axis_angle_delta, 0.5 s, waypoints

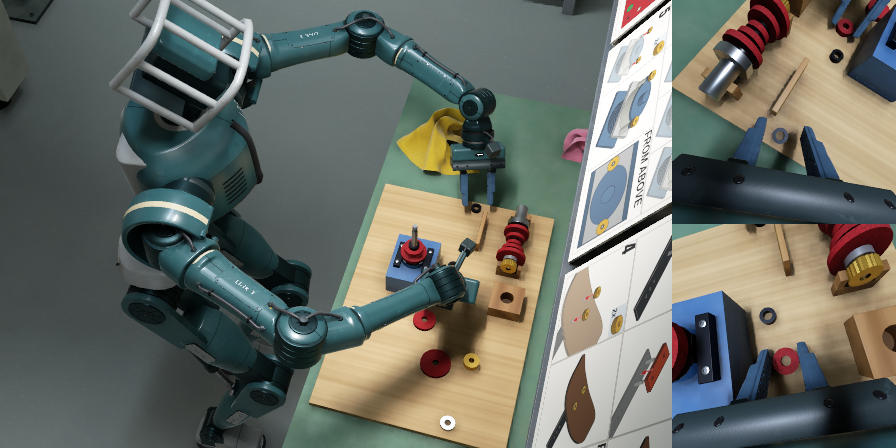R 566 -95 890, 7 53 -84, 99 -14 -1, 33. L 600 122 912, 10 -54 -84, -98 -20 1, 43. Base. Camera 558 -1147 2521, -13 58 -80, 99 16 -4

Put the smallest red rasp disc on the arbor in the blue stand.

right position: 0.2 -0.1 2.2; rotation: -0.62 -0.28 -0.74 0.1; gripper: 2.1
base: 0.0 0.0 0.0
